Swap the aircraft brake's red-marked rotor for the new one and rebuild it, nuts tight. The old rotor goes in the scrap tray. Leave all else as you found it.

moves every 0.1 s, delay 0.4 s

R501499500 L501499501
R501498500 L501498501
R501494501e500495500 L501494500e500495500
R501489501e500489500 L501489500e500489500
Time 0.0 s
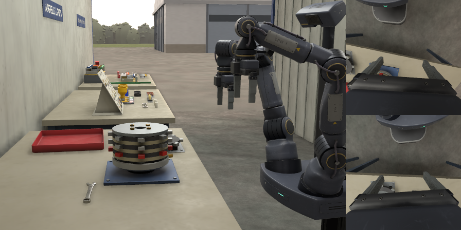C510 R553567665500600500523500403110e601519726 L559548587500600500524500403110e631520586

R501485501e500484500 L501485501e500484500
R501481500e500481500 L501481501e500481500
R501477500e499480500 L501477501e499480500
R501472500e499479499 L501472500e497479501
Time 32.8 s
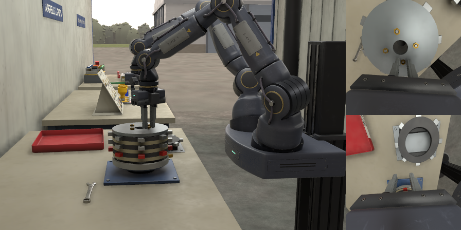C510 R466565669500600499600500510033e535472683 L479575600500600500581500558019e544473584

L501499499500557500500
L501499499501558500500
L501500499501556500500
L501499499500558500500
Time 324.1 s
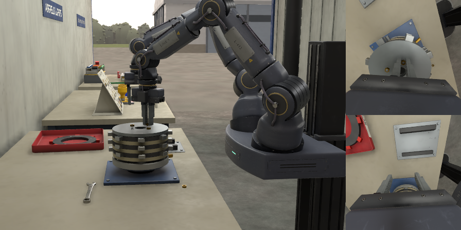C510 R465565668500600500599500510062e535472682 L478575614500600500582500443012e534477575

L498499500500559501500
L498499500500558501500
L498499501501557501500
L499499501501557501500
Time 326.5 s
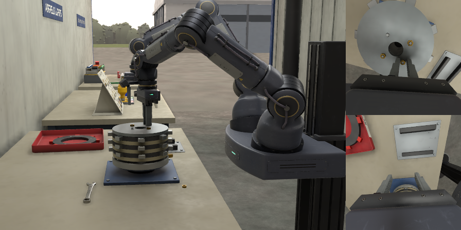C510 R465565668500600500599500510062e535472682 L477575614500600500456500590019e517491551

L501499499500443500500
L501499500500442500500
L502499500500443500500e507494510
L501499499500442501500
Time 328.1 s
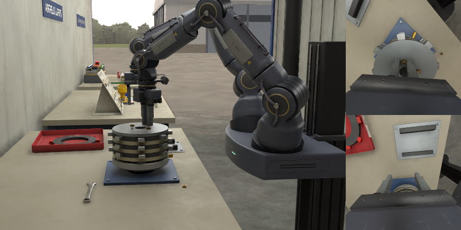C510 R465565668500600500599500510062e535472682 L478575614500600500572500431019e533478574

L501500499500448500490e506501514
L501499499500468501500
L501499499500488501500
hold
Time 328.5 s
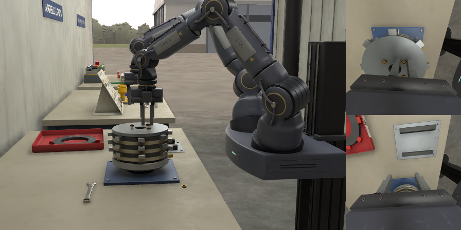C510 R465565668500600500599500510062e535472682 L478575614500600500599500513019e538477581

hold
L501499499500501500495
hold
hold
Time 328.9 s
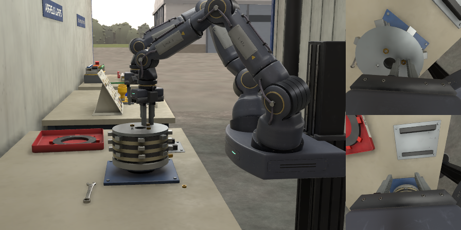C510 R465565668500600500599500510062e535472682 L478575614500600500581500559014e540477585

L501499499500504500504
L501500499500524500500
L501500499500546500500
L500500499500555500500
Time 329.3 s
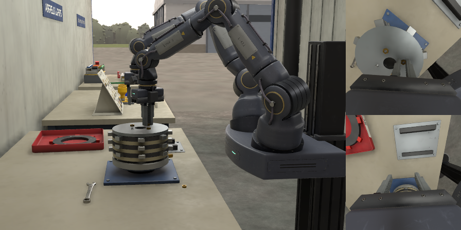C510 R465565668500600500599500510062e535472682 L478575614500600500581500559012e540477585

L500500499500558500500
L500500499500557500500
L500500499500556500500
L500499499501558500500
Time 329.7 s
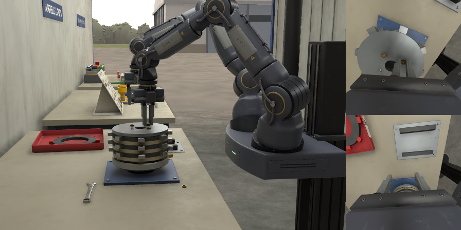C510 R465565668500600500599500510062e535472682 L478575614500600500596500527012e538477582

L500499499501557500500
L499499499501556500500
L499499499500558501500
L499500500500558501500
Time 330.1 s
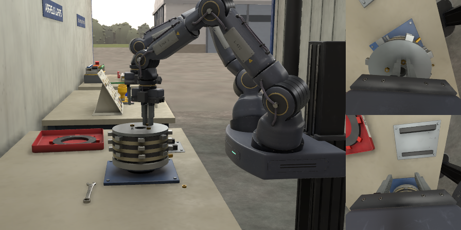C510 R465565668500600500599500510062e535472682 L478575614500600499582500443012e534477575

L499500500501558501500
L499500500501557500500
L499500500501556500500
L499500500501556501500
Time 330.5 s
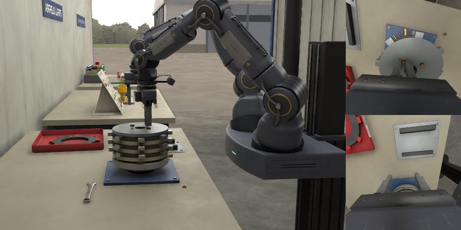C510 R465565668500600500599500510062e535472682 L478575614501600500510500400012e529479568

L499500501501558501500e489511485
L500499501500558501500
L500499501501558501500
L500499501501557500500
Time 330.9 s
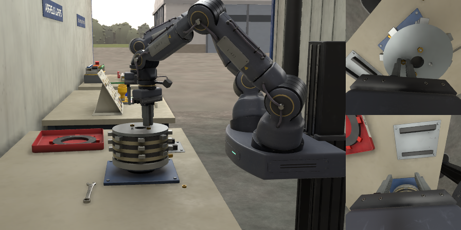C510 R465565668500600500599500510062e535472682 L478575613501600500430501428012e525482562

L500499501501558500500
L500499501501557500500
L500499501501556501500
L501499501501557501500
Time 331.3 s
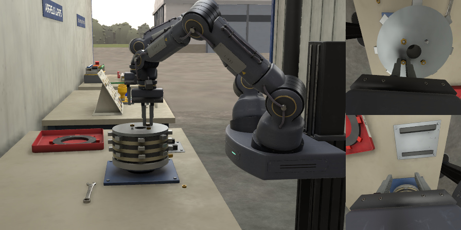C510 R465565668500600500599500510062e535472682 L478575613501600499400501508012e521486556

L501499500501553500510
L501499500500533500507
L501499500500510501500
hold
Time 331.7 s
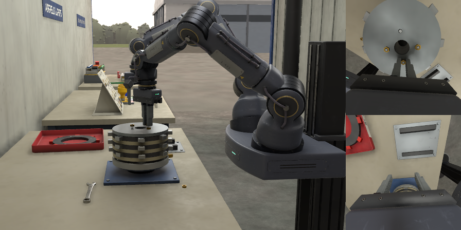C510 R465565668500600500599500510062e535472682 L478575613501600499443501582012e517490551

hold
L501500499
hold
hold
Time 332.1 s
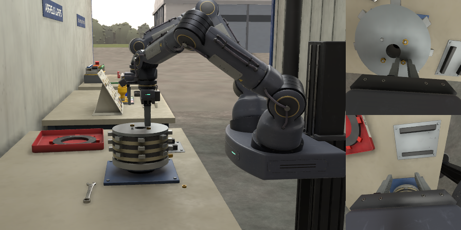C510 R465565668500600500599500510062e535472682 L478575614500600499490501599022e516493549

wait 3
L501499500500476500500e500499502
L501499500500452500500
L501499499500443500500
L502499499500444500500
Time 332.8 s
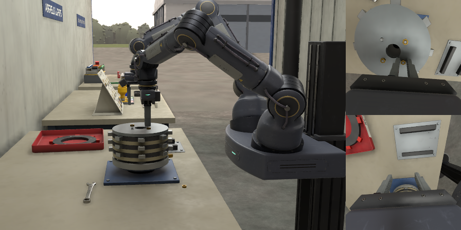C510 R465565668500600500599500510062e535472682 L478575614500600500489500599019e516493549

L501499499500443500500
L501499499500443500500
L501500500500443500500
L502500499500443500500
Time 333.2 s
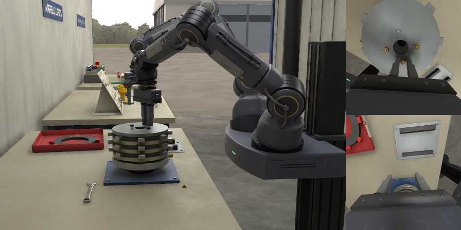C510 R465565668500600500599500510062e535472682 L478575614500600500429501570019e517490552

L501499499500443501500
L501499499500444500500
L501499500500443500500
L501499499500444500500
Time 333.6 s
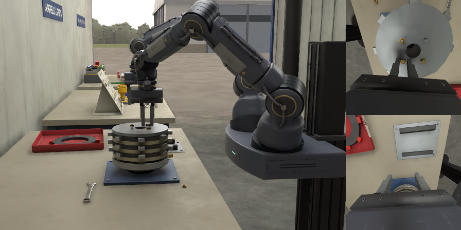C510 R465565668500600500599500510062e535472682 L478575614501600500400501490019e521486557

L501499499500443500500
L501499499500444500500e507496511
L501499499500443501500
L501499499500444500500
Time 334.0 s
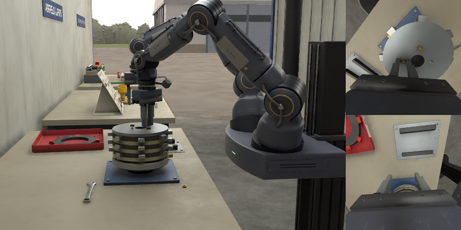C510 R465565668500600500599500510062e535472682 L478575614500600500444500417019e525482562

L502499500500443500500
L501500499500443500500
L501500499500443500500
L501499499500443500500
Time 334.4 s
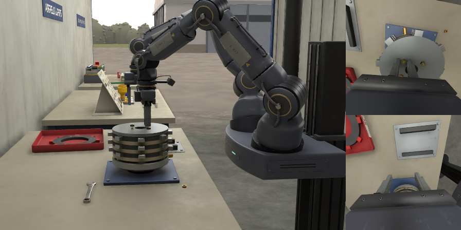C510 R465565668500600500599500510062e535472682 L478575614500600500527500404019e529479568

L501499499500443501500
L501499499500443501500
L502499499500443500500
L501499499500447500490
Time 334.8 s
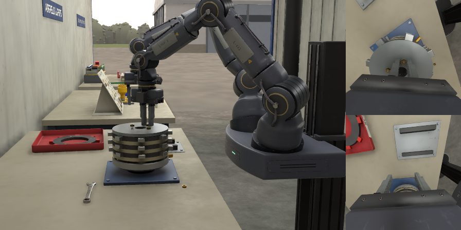C510 R465565668500600500599500510062e535472682 L478575614500600500591500459019e534477575

L501499499500467500500
L501500499500489500500
L501500499
L501500499500500500495
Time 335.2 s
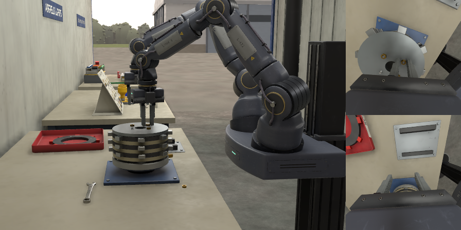C510 R465565668500600500599500510062e535472682 L478575614500600500591500542019e538477583

hold
L501500499500504500500
L501500499500524500504
L501500499500546501500
L501500499500555500500
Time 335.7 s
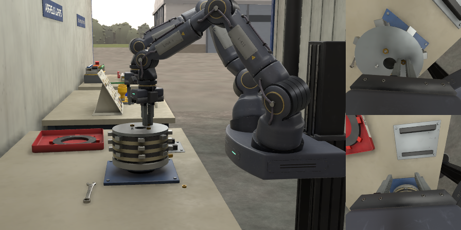C510 R465565668500600500599500510062e535472682 L478575614500600500581500559012e540477586

L500500499500555500500e487501479
L500500499501557500500
L500500499501556500500
L500500499500556500500
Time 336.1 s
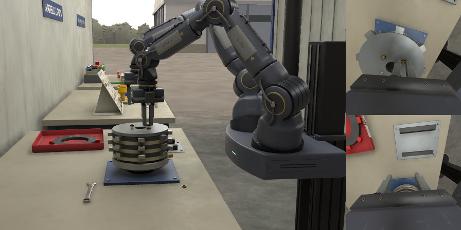C510 R465565668500600500599500510062e535472682 L478575614500600500599500516012e538477583

L499500499500556500500
L499500499501557500500
L499499499501556501500
L499499500501556501500
